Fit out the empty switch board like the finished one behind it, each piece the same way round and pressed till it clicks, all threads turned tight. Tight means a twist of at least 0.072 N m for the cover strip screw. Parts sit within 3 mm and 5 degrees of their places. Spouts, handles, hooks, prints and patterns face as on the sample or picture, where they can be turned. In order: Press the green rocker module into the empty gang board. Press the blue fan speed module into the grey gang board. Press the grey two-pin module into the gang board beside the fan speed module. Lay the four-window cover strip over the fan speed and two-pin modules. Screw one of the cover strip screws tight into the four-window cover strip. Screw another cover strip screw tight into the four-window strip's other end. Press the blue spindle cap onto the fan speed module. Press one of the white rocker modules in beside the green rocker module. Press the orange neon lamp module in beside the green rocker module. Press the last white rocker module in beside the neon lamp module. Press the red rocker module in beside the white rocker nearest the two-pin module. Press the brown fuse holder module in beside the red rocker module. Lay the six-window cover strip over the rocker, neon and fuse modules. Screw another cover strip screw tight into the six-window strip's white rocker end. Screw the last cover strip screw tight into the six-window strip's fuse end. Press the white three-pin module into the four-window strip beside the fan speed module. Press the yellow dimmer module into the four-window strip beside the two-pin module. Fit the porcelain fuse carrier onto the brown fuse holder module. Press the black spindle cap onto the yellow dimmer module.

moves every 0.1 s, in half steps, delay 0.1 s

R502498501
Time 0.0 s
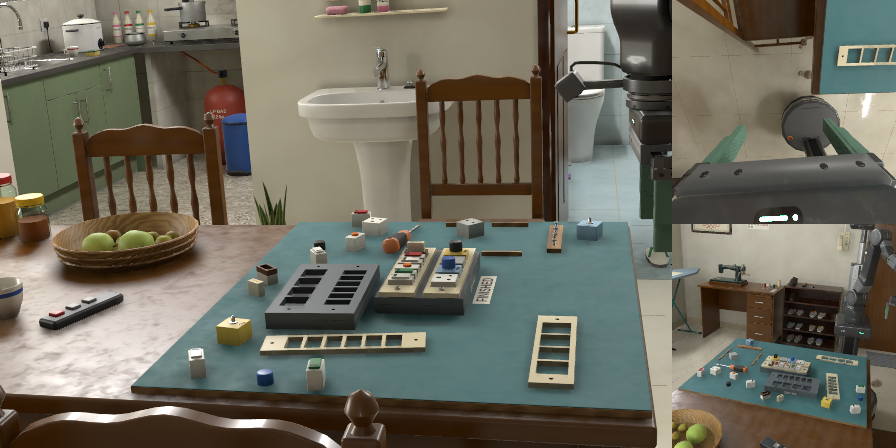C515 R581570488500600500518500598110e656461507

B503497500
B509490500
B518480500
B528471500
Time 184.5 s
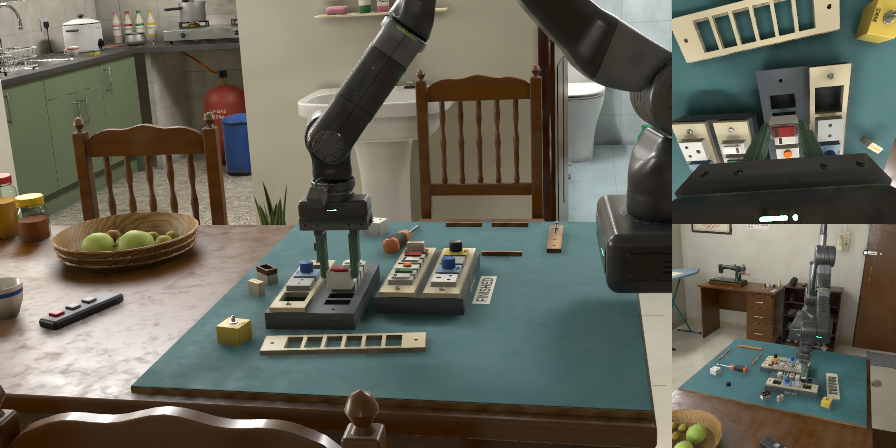C515 R496621622501600500402501520039e543483606

hold
hold
R503498500
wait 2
R502498501
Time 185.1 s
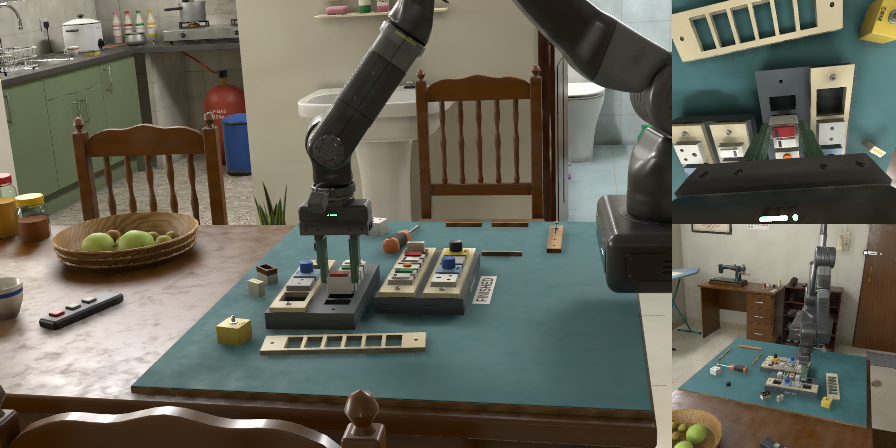C515 R496623622500600500402500520039e541485606

R503498503
hold
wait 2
R502504501
R500508503499500502500
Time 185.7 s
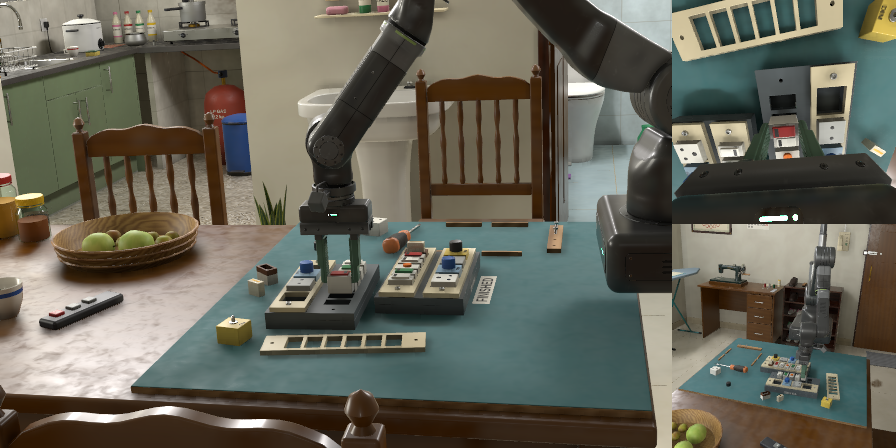C515 R496622623500600500402500520039e542485606

R500510503
R502510501
R503512500
R503514500
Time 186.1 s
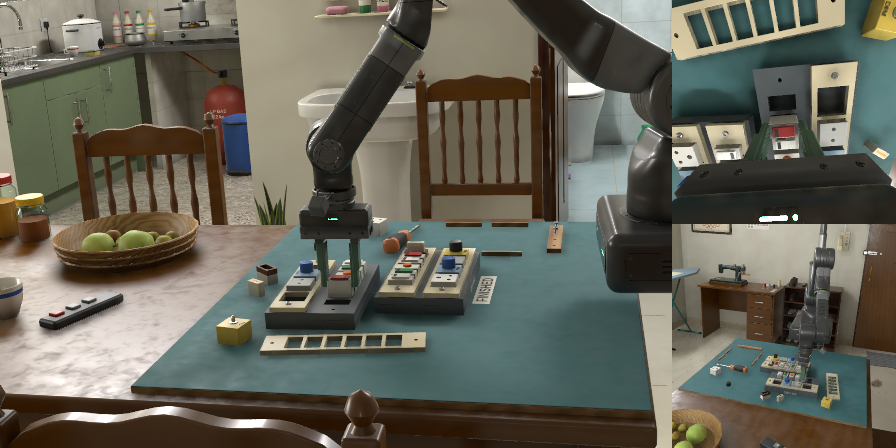C515 R496625623500600499402500520039e540486606

R502520501
R502524501
R503524503
R503528503
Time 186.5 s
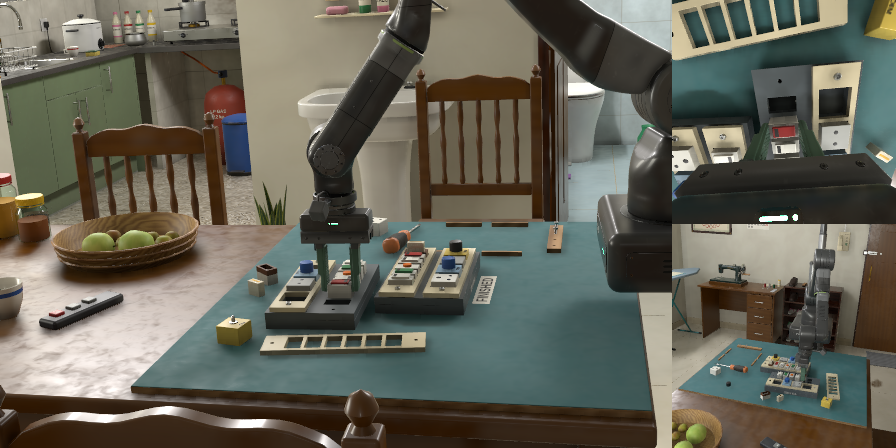C515 R496626623499600499402500520039e539488606

R502528501
hold
R503516503
R503510503
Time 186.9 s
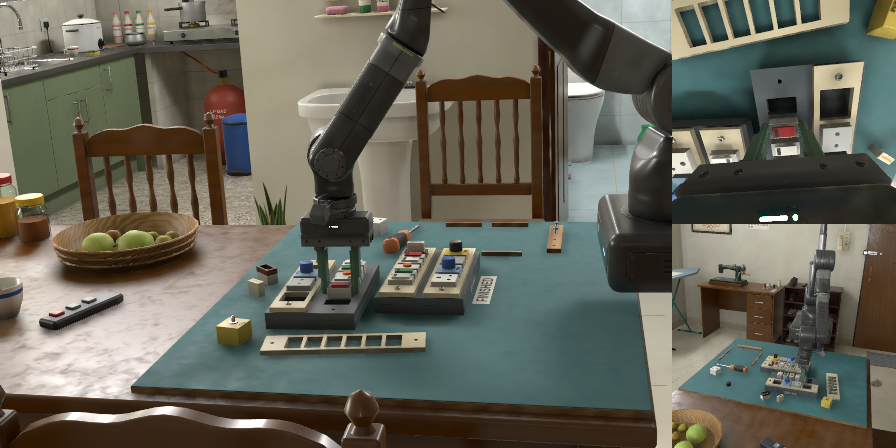C515 R496627623499600500402499520039e539488606

R503504503
R503502503
R503500503
hold
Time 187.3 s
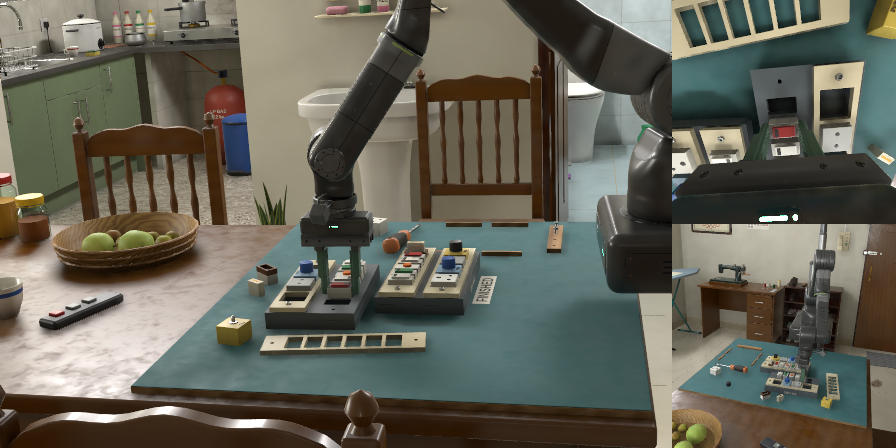C515 R496627623499600499402499520039e539488606

hold
R503500503498502499517
hold
R503500503501500498500
R503500503501500498500
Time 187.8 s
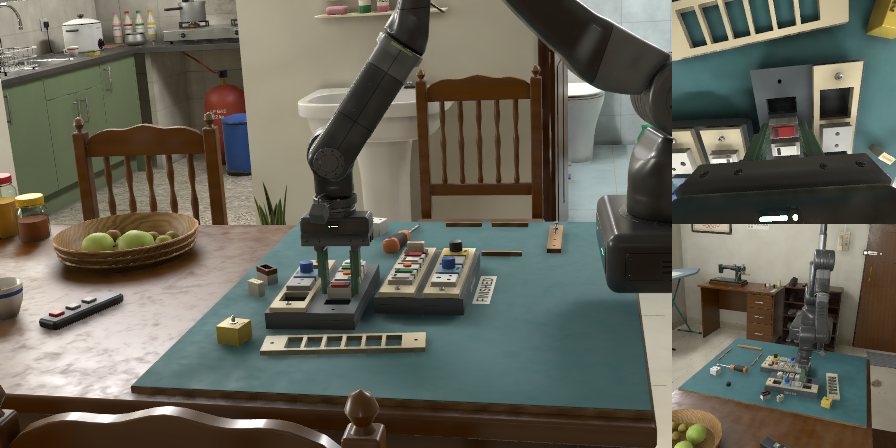C515 R496627623499600499402500520039e539488607

hold
hold
R503496500
R501488498
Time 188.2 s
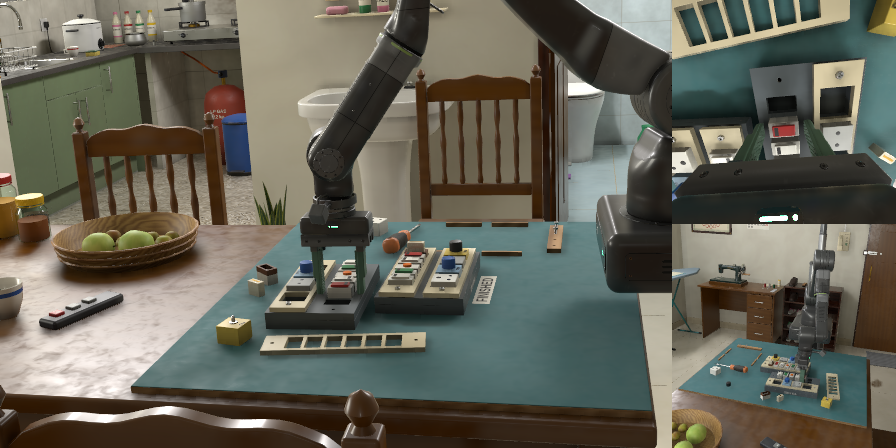C515 R496628623500600499402500520056e539488607

R500472500
R500454503
R493450515500506500500
R478460532500516500500
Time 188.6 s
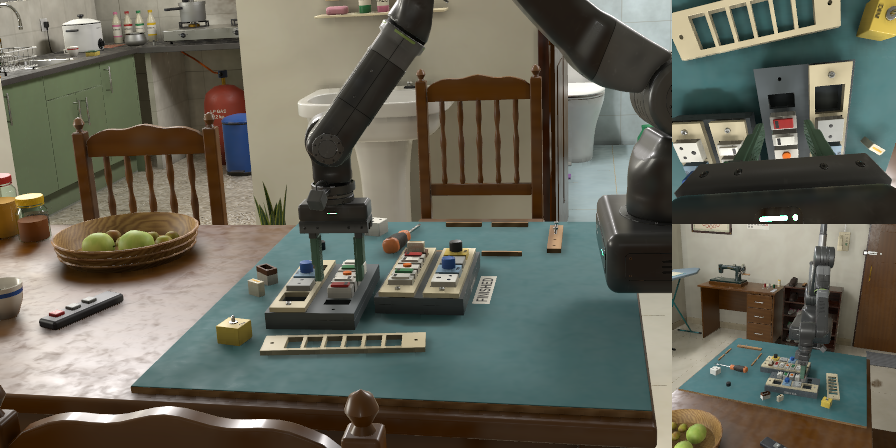C515 R496621624500600499402500520056e542484607

R458476556500530500500
R438490582500542500500
R429498599500552500500
R423500606500554500500
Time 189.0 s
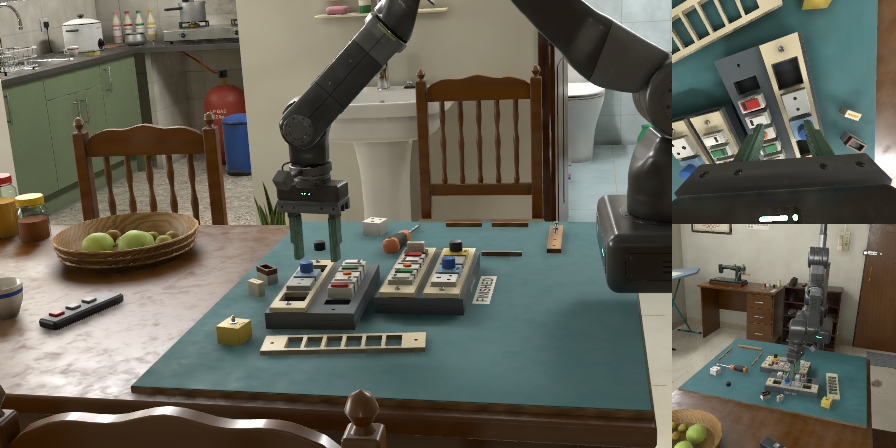C515 R485616637500600499410500544056e541486613

R425500604500554500500
R429500599502552501500
R439510584502544501500
R453526565502532501500
